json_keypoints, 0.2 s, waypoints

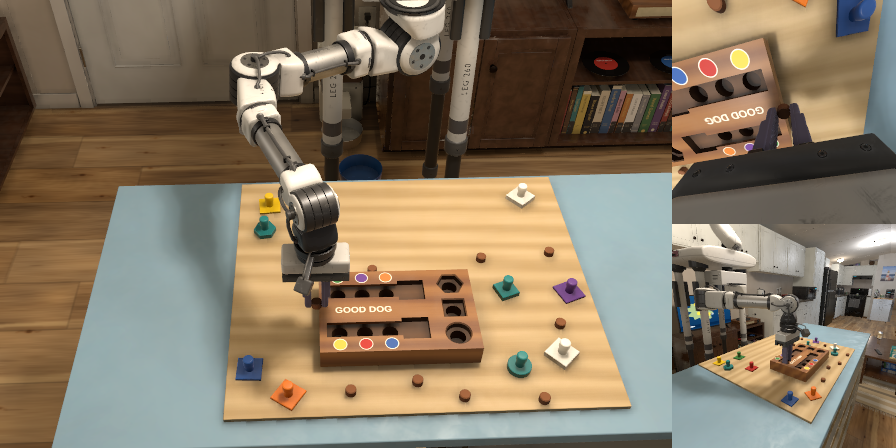R 767 -203 88, -1 0 -100, 0 -100 0, 18. Base. Camera 1589 -194 1093, -71 2 -71, 3 100 0
{"arm": {"points": [767.6, -202.1, 208.4, 766.7, -183.6, 88.3, 766.7, -221.7, 88.5]}, "base": [0.0, 0.0, 0.000]}

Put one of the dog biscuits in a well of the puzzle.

{"arm": {"points": [797.4, -172.0, 207.4, 797.7, -155.5, 87.3, 797.4, -189.7, 87.5]}, "base": [0.0, -0.1, 0.000]}
